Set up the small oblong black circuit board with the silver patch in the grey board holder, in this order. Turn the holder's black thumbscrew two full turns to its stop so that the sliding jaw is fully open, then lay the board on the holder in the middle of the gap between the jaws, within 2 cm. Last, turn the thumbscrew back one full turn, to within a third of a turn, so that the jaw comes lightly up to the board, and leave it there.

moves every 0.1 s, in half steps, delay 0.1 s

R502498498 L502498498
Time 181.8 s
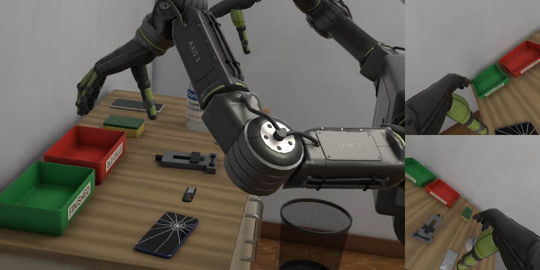C521 R520585620500600500402500519096t515488623i521606624m504606625r487607622l472604602e590573665 L473590516500600500598500481096t515512623i521394624m504394625r487393622l472396602e530583455

Rt507504501i500503499m500501500
Rt537527501i501509496m500509499r500504499
Rt558557487i503525486m500522495r499513495l497504497 L502498500
Rt551582467i505531479m500539482r497528485l494509493
Rt511588453i505530475m500536479r495531480l490516486
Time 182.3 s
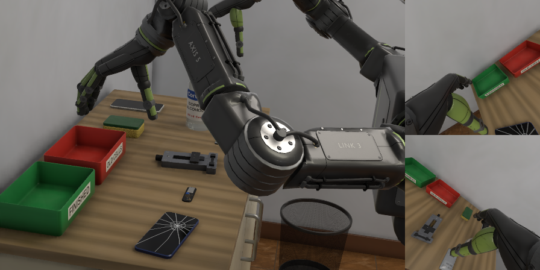C521 R520586620500600500402500519075t574539613i524627613m504629620r486621616l470606601e590573665 L473591516500600500598500481096t515512623i521394624m504394625r487393622l472396602e530583455

Rt486563463i503515485l491516485
Ri501504496m501508493r498509492l494508492
Rt490509495i499498502m501499500l497503497
R502498500t495494506i493476518m500477515r501488509l499499500
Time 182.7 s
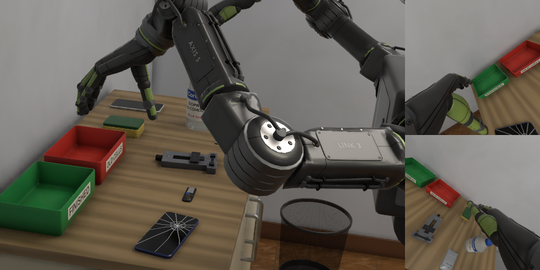C521 R520585620500600500402500519030t561601576i526640602m504651604r483642601l462618591e590573665 L473591516500600500598500481096t515512623i521394624m504394625r487393622l472396602e530583455

Rt492479512i490442527m499425517r503448520l502477512
Rt482465511i492420520m501400482r506409497l511437506
Rt470456500i498435507m502421455r506415459l515425477
Rt472463495i500464498m503465455r504451450l512447458
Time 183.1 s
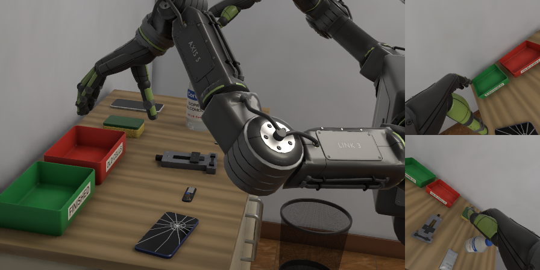C521 R520586620500600500402500519000t542569588i516564628m505550596r488552602l470557598e590573665 L473591516500600500598500481096t515512623i521394624m504394625r487393622l472396602e530583455

Rt481478494i501487497
Rt491490496i500497499m500499494
Ri501496499r500500494l501500495
Rt498499498m500500499r500500496l500501496 Lt507496501i500497499m500499500
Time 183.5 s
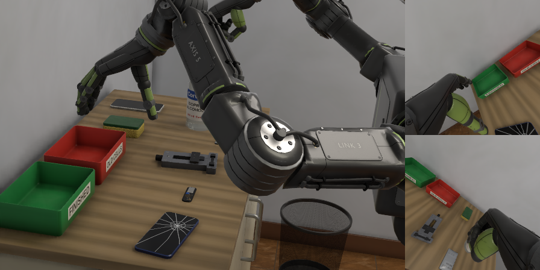C521 R520586620500600500402500519000t523545583i517550625m506544575r490540569l478538563e590573665 L473591516500600500598500481096t515512623i521394624m504394625r487393622l472396602e530583455

Rt499499498i500498499 Lt537473501i501491496m500491499r500496499
Rt499499498 Lt558443487i503475486m500478495r498487495l497496497
Lt551418467i505470479m500461483r496472485l494491493
Ri500499500 Lt511412453i505470475m500464479r496469480l490484486
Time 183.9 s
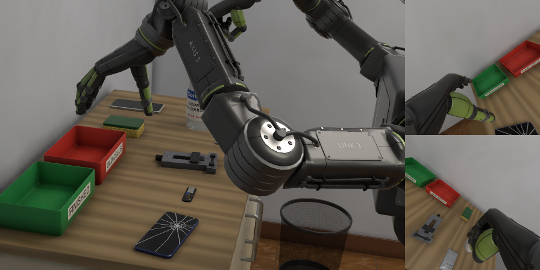C521 R520586620500600500402500519000t522544580i517548624m506544575r490540566l478539560e590573665 L473591516500600500598500481075t574461613i524373613m504371620r486379616l470394601e530583455

Rt499500500i500500501 Lt486437463i503484485r497478484l491484485
Lt480467480i501495494m500491491r499491492l494492492
Lt488490495i501498498m500499499l497497497
Lt495503506i501507507m500530520r500512510l499501500
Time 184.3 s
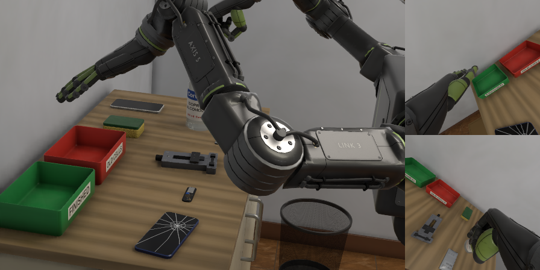C521 R520586620500600500402500519000t521544580i517547624m506544575r490540566l478539560e590573665 L473591516500600500598500481031t562400576i526361602m504348603r483358601l462382591e530583455

Lt491511513i502516512m501585516r503561520l502525513
Lt484517515i503521515m501607475r506599492l512567505
Lt477517512i502517511m501578444r507588450l516578472
Lt482510506i501511506r504545442l510552452
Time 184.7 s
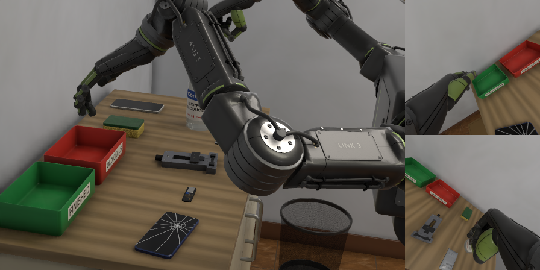C521 R520586620500600500402500519000t521544580i518547624m506544575r490540566l478539560e590573665 L473591516500600500598500481000t547412591i529378615m505448605r488440612l471430605e530583455

Lt489504501i499510505l506515460
Lt496503500m500500493l503500485
Lt500503501m500499495r500499494l502499495
R496502494500496502500 L508502510500502500500t501503501l501500496
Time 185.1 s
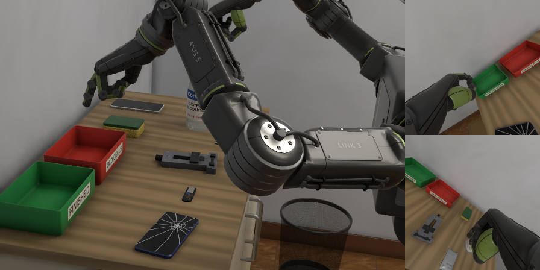C521 R520586620500600500402500519000t521544580i518547624m506544575r490540566l478539560e590573665 L473591516500600500598500481000t532420594i529390622m505460566r490463562l478463557e530583455

R486512486500490504500 L518508526500506502500
R472526474498480506500 L533520552502510502500t500501500
R458540461498472510500 L549532577502514502500
R451550457498466512500 L557540593502518502500
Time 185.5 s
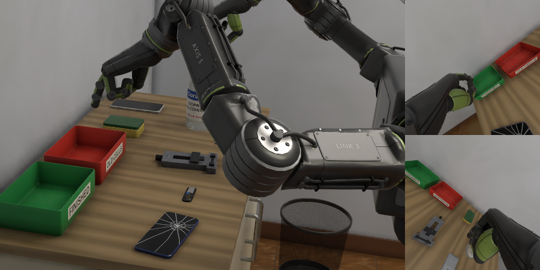C521 R514591615496600499400496505000t521544580i518547624m506544575r490540566l478539560e587576665 L479595527498600501597502474000t533422595i528390622m505459564r490463558l478463554e528586458

R451554457498464512500 L559542595502520502500
R453554457498466514500 L559544593502520504500e485520544
R453554457498466514500 L559546593502520504500e485520548
R455556457496464512500 L557548591502518502500e487520552
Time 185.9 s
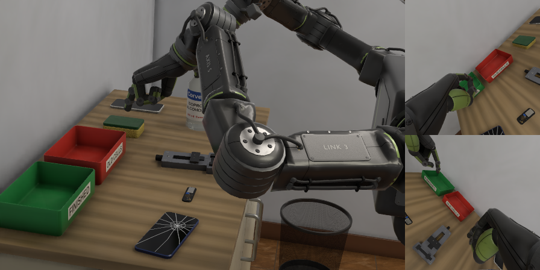C521 R504602606488599496402488482000t521544580i518547624m506544575r490540566l478539560e583583664 L490604546496600502592504462000t533422595i528390622m505459564r490463558l478463554e525591468

R456562461496464512500 L557554589502518502500
R458568463498464514500 L555560587502520502500
R462568468498466514500 L553562585502520504500
R470566474498476510500e490536494 L545568571502514502500
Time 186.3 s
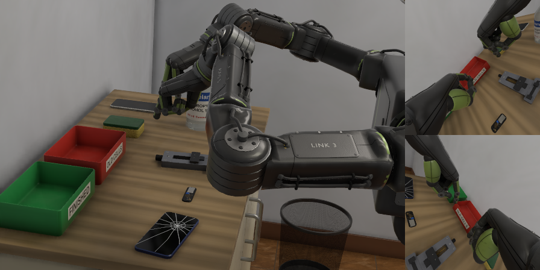C521 R493618597481598489414478454000t521544580i518547624m506544575r490540566l478539560e578593662 L503619568494600503585506447000t533422595i528390622m505459564r490463558l478463554e523597480

R480564480498488506500e492528494 L537568554
R488550486 L524556532
R496530492 L512540514
R500516496500500500500 L504524502
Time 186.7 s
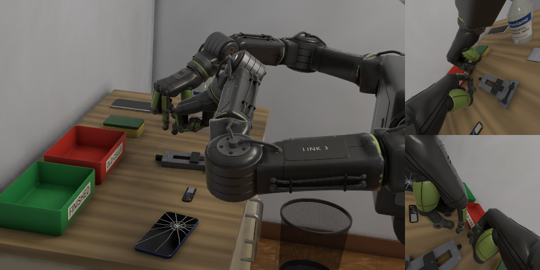C521 R489629594479597487417476450000t521544580i518547624m506544575r490540566l478539560e577598660 L508631577494600504583507445000t533422595i528390622m505459564r490463558l478463554e523604486

hold
hold
hold
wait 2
R502494498 L502496496
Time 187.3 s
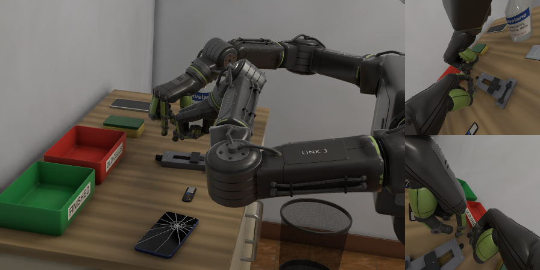C521 R489631594479597487417476450000t521544580i518547624m506544575r490540566l478539560e577599660 L508633577494600504583507445000t533422595i528390622m505459564r490463558l478463554e523605486

hold
R502496496 L502496496
hold
hold
R500512502 L502508500500502500500
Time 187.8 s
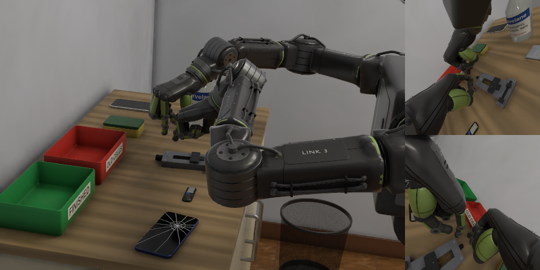C521 R489630594479597487417476450000t521544580i518547624m506544575r490540566l478539560e577598660 L508632577494600504583507445000t533422595i528390622m505459564r490463558l478463554e523605486

R498526506 L504520502
R496542508500502500500 L506534504500502502500
R496550508 L508538506500504502500e502514498
R498540506500502500500 L506530504
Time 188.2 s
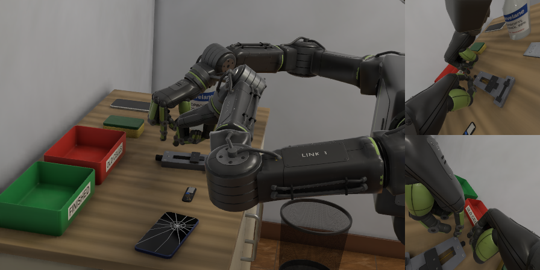C521 R488639596479597488417476450000t521544580i518547624m506544575r490540566l478539560e578602660 L509639578494600504582507443000t533422595i528390622m505459564r490463558l478463554e524608486

R500524502 L502516500
R500508500 L502508498
hold
hold
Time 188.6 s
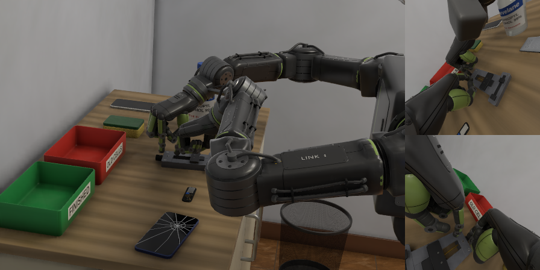C521 R488642597479597488416476451000t521544580i518547624m506544575r490540566l478539560e578604660 L509642578494600504582507443000t533422595i528390622m505459564r490463558l478463554e524609486

hold
L502500498
L502506498
L502510498
L502510496
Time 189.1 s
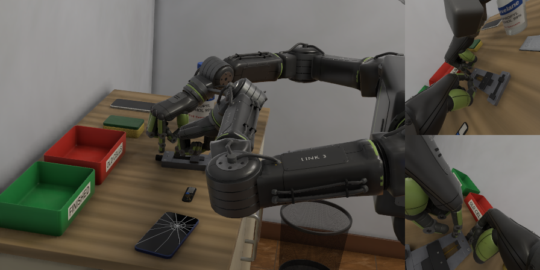C521 R488642597479597488416476451000t521544580i518547624m506544575r490540566l478539560e578604660 L509643578494600504582507443000t533422595i528390622m505459564r490463558l478463554e524610486

L502512496
L504512498
L504512498
L504512496
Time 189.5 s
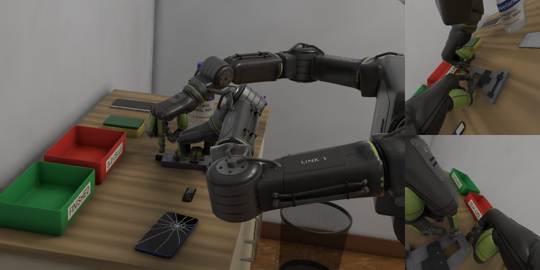C521 R488642597479597488416476451000t521544580i518547624m506544575r490540566l478539560e578604660 L509646578493600504582508443000t533422595i528389621m505459564r490463558l478463554e524612485

L502516496i501501500
L502520496
L502522496i501503501
L502524496
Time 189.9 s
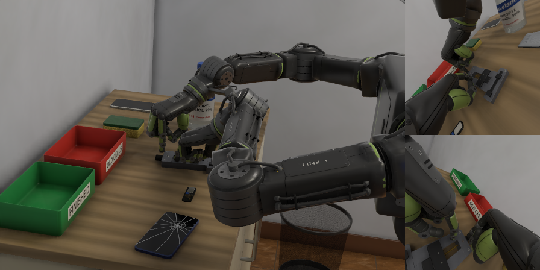C521 R488642597479597488416476451000t521544580i518547624m506544575r490540566l478539560e578604660 L510647578491599506582511443000t533422595i528387620m505459564r490463558l478463554e525613484

L500524498
Li501505502
L500522498i501506502
hold
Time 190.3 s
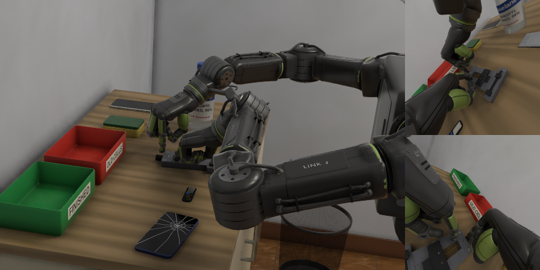C521 R488642597479597488416476451000t521544580i518547624m506544575r490540566l478539560e578604660 L509647578490599508582512443000t533422595i529386619m505459564r490463558l478463554e525614484

hold
R498502500 L500522498i501509504
R494504502 L502526498i501510504
R492508504 L502528498i501510505
R492508502 L502530498i501509504
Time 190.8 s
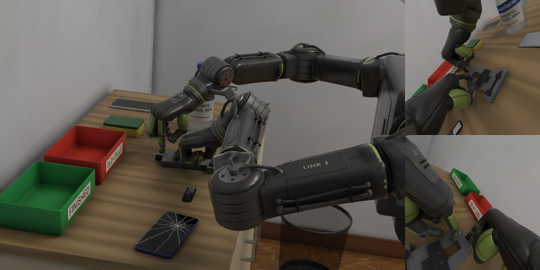C521 R488643597479597488416476451000t521544580i518547624m506544575r490540566l478539560e578604660 L509648578490599508582513444000t533422595i529386619m505459564r490463558l478463554e525614483

R490508502 L502530496i501510504
R490508502 L502532496i501512505
R490508502
R490508502 L502532498i501514505
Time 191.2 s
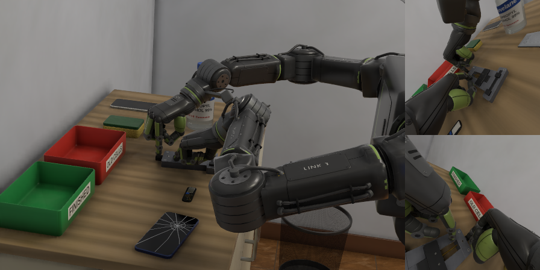C521 R486644597479597488417476451000t521544580i518546624m506544575r490540566l478539560e577605659 L510648578489599509581514444000t533422595i529384619m505459564r490463558l478463554e525615483

R490510502 L500534498
R502500502i499503501
Ri499503501 Li500516506
Ri499503501 L502532498i500517506
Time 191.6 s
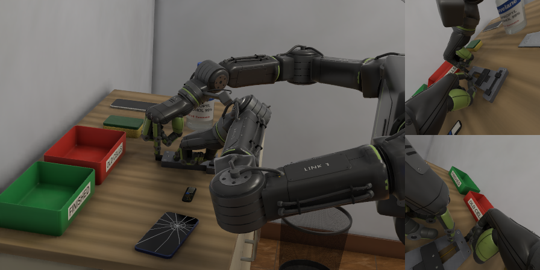C521 R486644597479597488416476451000t521544580i517547624m506544575r490540566l478539560e577605659 L509648578488599509581515444000t533422595i530385619m505459564r490463558l478463554e525615483

Li499518506
Li499519506
Li499520506
R498504502 Li499521506
R498508502 L502536496i499521506
R498512500 Li499522506
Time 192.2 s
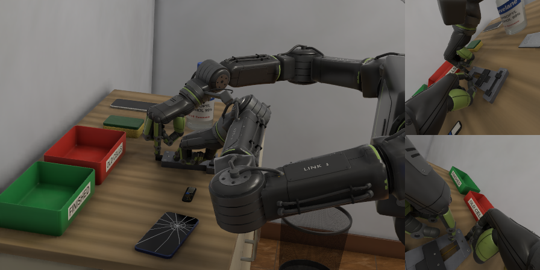C521 R486645597479597488416476451000t521544580i517548625m506544575r490540566l478539560e577605659 L509648578488599510581515444000t533422595i529386620m505459564r490463558l478463554e525615483

R498512496 L504536496i499522506
R498514494 Li499523506
R498520494 Li499524506
R498524496
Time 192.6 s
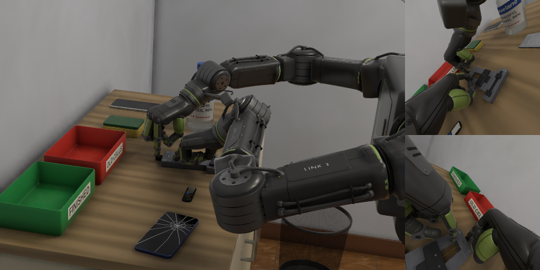C521 R486645596478597488417475451000t521544580i517548625m506544575r490540566l478539560e576606659 L509648578488599510581515444000t533422595i529387620m505459564r490463558l478463554e525615483

R498524502 Li498525506
R498512498
R496492486 Li498526507
R496476492i500498499
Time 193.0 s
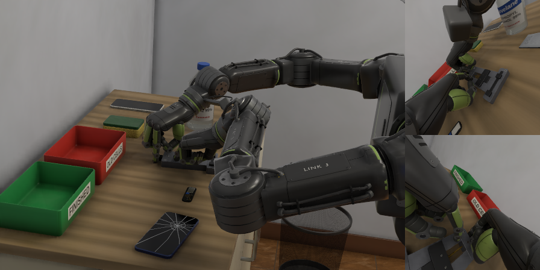C521 R486648595479597488416476451000t521544580i517550625m506544575r490540566l478539560e575607658 L509648578488599510581516444000t533422595i529388620m505459564r490463558l478463554e525615483

R498470520i500498499 Li498526506
R500482534 Li498527506
R500506518i500499500
R498520498i500500501 Li498527506
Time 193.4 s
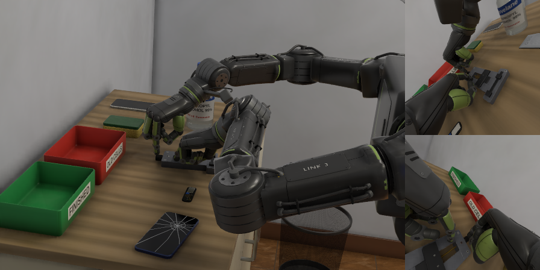C521 R486644598479597488416476451000t521544580i517548624m506544575r490540566l478539560e577606659 L509648578488599510581516444000t533422595i529388621m505459564r490463558l478463554e525615483

R498516490i500498500
R500516488i500501500 Li498528506
R502520490
R502524494
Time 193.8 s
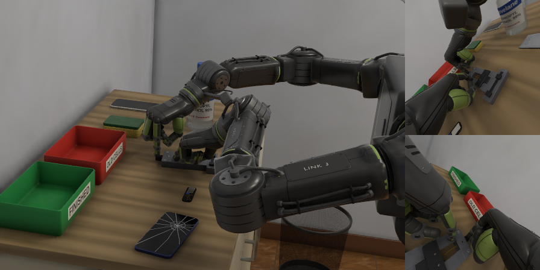C521 R486645596478597487417475451000t521544580i517547624m506544575r490540566l478539560e576607659 L509648578488599510581516444000t533422595i529388621m505459564r490463558l478463554e525615483

R500526500i499503501 Li498529506
R498514498i499503501
R496494486 L506538494
R496478492i500501500 Li497530506
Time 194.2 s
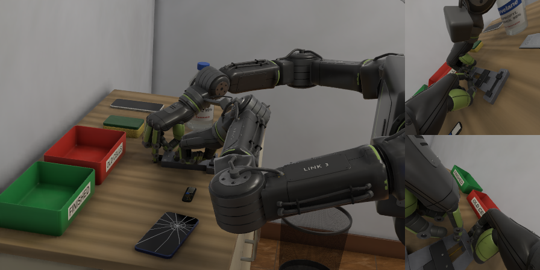C521 R486648594479597488416476451000t521544580i516552626m506544575r490540566l478539560e575607658 L509648578488599510581516444000t533422595i529389621m505459564r490463558l478463554e525615483

R498470520i501495499
R500480532
R500506518i500497499e508496506
R500520498i500499500e500502500
